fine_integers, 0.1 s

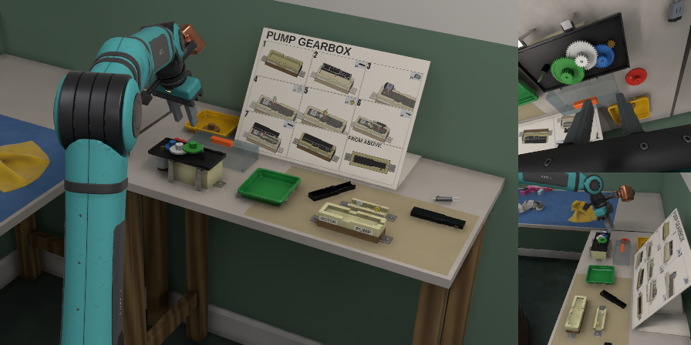R 784 371 122, 38 1 -93, -4 100 0, 33. Camera -618 -743 986, 73 47 -49, 56 -83 3
78392,37070,12154,-547,27535,92,3314

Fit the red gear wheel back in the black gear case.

81851,41963,8361,-2522,27444,525,3464
